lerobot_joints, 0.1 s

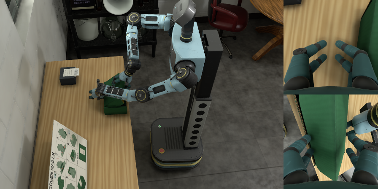R joints 89 18 -114 109 50 -69 105, 456 -4 932, 47 4 -88, 88 -1 47, 80, tips 19 -51 132, 19 46 133, -19 46 133, -19 -51 133. L joints 50 -1 -50 36 57 -49 24, 630 -11 832, 31 -46 -83, -95 -17 -26, 18, tips 18 18 131, 19 -16 131, -19 -17 131, -19 18 131. Torso joints 777. Base. Camera 358 1277 2395, -3 -64 -77, -100 3 1
{"right_j1.pos": 89.1, "right_j2.pos": 17.6, "right_j3.pos": -114.1, "right_j4.pos": 109.1, "right_j5.pos": 50.4, "right_j6.pos": -69.3, "right_j7.pos": 104.9, "right_grip.pos": 72, "right_thumb_x.pos": 18.9, "right_thumb_y.pos": -50.6, "right_thumb_z.pos": 131.9, "right_index_x.pos": 18.6, "right_index_y.pos": 45.5, "right_index_z.pos": 132.7, "right_middle_x.pos": -18.6, "right_middle_y.pos": 46.0, "right_middle_z.pos": 132.8, "right_ring_x.pos": -18.6, "right_ring_y.pos": -50.8, "right_ring_z.pos": 132.6, "left_j1.pos": 50.5, "left_j2.pos": -0.6, "left_j3.pos": -49.5, "left_j4.pos": 35.8, "left_j5.pos": 57.4, "left_j6.pos": -48.6, "left_j7.pos": 24.0, "left_grip.pos": 16, "left_thumb_x.pos": 18.2, "left_thumb_y.pos": 17.7, "left_thumb_z.pos": 131.2, "left_index_x.pos": 18.6, "left_index_y.pos": -16.5, "left_index_z.pos": 130.6, "left_middle_x.pos": -18.6, "left_middle_y.pos": -17.0, "left_middle_z.pos": 131.0, "left_ring_x.pos": -18.6, "left_ring_y.pos": 18.3, "left_ring_z.pos": 131.4, "t1.pos": 777.2, "forward.pos": 0.0, "left.pos": 0.0, "turn_left.pos": 0.0}

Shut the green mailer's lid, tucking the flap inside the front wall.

{"right_j1.pos": 89.1, "right_j2.pos": 15.7, "right_j3.pos": -112.7, "right_j4.pos": 104.8, "right_j5.pos": 57.8, "right_j6.pos": -69.8, "right_j7.pos": 98.5, "right_grip.pos": 65, "right_thumb_x.pos": 18.9, "right_thumb_y.pos": -46.1, "right_thumb_z.pos": 132.0, "right_index_x.pos": 18.6, "right_index_y.pos": 42.1, "right_index_z.pos": 132.2, "right_middle_x.pos": -18.6, "right_middle_y.pos": 43.1, "right_middle_z.pos": 132.4, "right_ring_x.pos": -18.6, "right_ring_y.pos": -44.3, "right_ring_z.pos": 132.7, "left_j1.pos": 50.4, "left_j2.pos": -0.4, "left_j3.pos": -49.7, "left_j4.pos": 36.1, "left_j5.pos": 57.3, "left_j6.pos": -48.6, "left_j7.pos": 24.0, "left_grip.pos": 17, "left_thumb_x.pos": 19.2, "left_thumb_y.pos": 17.7, "left_thumb_z.pos": 131.2, "left_index_x.pos": 18.6, "left_index_y.pos": -16.0, "left_index_z.pos": 130.5, "left_middle_x.pos": -18.6, "left_middle_y.pos": -16.8, "left_middle_z.pos": 130.9, "left_ring_x.pos": -18.6, "left_ring_y.pos": 18.8, "left_ring_z.pos": 130.9, "t1.pos": 777.3, "forward.pos": 0.0, "left.pos": -0.2, "turn_left.pos": 0.0}
